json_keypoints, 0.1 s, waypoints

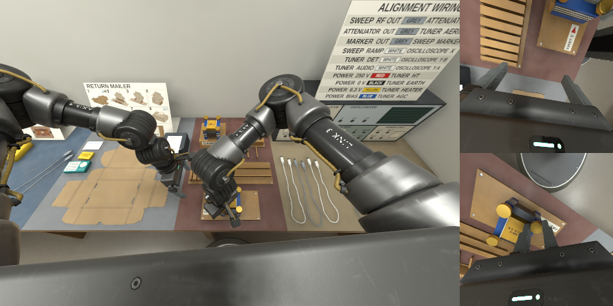R 293 10 91, 0 0 -100, -64 77 0, 24. L 404 151 123, -2 -21 -98, -100 8 0, 110. Base. Head -4 54. Camera 123 -5 686, 58 -5 -81, -8 -100 0
{"right": {"points": [292.9, 9.7, 210.9, 307.2, -6.9, 91.0, 279.3, 26.5, 90.9]}, "left": {"points": [405.8, 176.2, 240.4, 339.1, 156.2, 123.0, 468.7, 146.1, 123.1]}, "base": [0.0, 0.0, 0.000], "head": [-0.077, 0.944]}

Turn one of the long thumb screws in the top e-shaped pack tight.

{"right": {"points": [293.5, 10.2, 211.3, 300.1, -4.9, 91.4, 287.8, 25.3, 91.3]}, "left": {"points": [405.3, 176.3, 240.0, 339.0, 156.3, 122.4, 468.5, 144.9, 123.2]}, "head": [-0.083, 0.941]}
